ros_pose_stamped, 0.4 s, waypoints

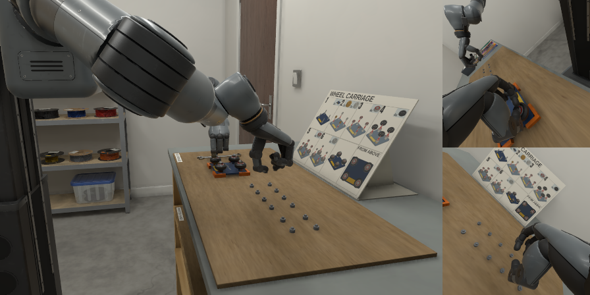R 509 -110 998, 0 0 -100, 98 19 0, 8, tips 17 29 108, 25 64 109, 6 43 75, -13 40 66. L 435 238 949, 1 0 -100, 10 100 0, 1, tips 17 -33 107, 25 -56 109, 6 -45 64, -14 -42 57. Base. Camera 243 -835 1243, 19 95 -23, 98 -19 0
right_pose: {position: {x: 0.5092, y: -0.1098, z: 0.9984}, orientation: {x: -0.635, y: -0.772, z: 0.001, w: 0.000}}
right_gripper: {position: 0.0083}
right_thumb: {thumb_x: 0.0173, thumb_y: 0.0288, thumb_z: 0.1079}
right_index: {index_x: 0.0255, index_y: 0.0637, index_z: 0.1092}
right_middle: {middle_x: 0.0056, middle_y: 0.0435, middle_z: 0.0746}
right_ring: {ring_x: -0.0131, ring_y: 0.0403, ring_z: 0.0664}
left_pose: {position: {x: 0.4353, y: 0.2382, z: 0.9492}, orientation: {x: 0.048, y: 0.999, z: 0.001, w: 0.006}}
left_gripper: {position: 0.0014}
left_thumb: {thumb_x: 0.0175, thumb_y: -0.0326, thumb_z: 0.1070}
left_index: {index_x: 0.0248, index_y: -0.0562, index_z: 0.1094}
left_middle: {middle_x: 0.0056, middle_y: -0.0448, middle_z: 0.0635}
left_ring: {ring_x: -0.0135, ring_y: -0.0425, ring_z: 0.0566}
base: {forward: 0.0000, left: 0.0000, turn_left: 0.000}

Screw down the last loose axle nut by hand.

right_pose: {position: {x: 0.5102, y: -0.1099, z: 0.9979}, orientation: {x: -0.635, y: -0.772, z: 0.002, w: 0.001}}
right_gripper: {position: 0.0086}
right_thumb: {thumb_x: 0.0166, thumb_y: 0.0281, thumb_z: 0.1080}
right_index: {index_x: 0.0249, index_y: 0.0638, index_z: 0.1091}
right_middle: {middle_x: 0.0056, middle_y: 0.0435, middle_z: 0.0747}
right_ring: {ring_x: -0.0132, ring_y: 0.0403, ring_z: 0.0665}
left_pose: {position: {x: 0.4363, y: 0.2350, z: 0.9480}, orientation: {x: 0.487, y: 0.873, z: 0.000, w: 0.007}}
left_gripper: {position: 0.0004}
left_thumb: {thumb_x: 0.0182, thumb_y: -0.0411, thumb_z: 0.1034}
left_index: {index_x: 0.0238, index_y: -0.0471, index_z: 0.1041}
left_middle: {middle_x: 0.0056, middle_y: -0.0448, middle_z: 0.0643}
left_ring: {ring_x: -0.0134, ring_y: -0.0422, ring_z: 0.0567}
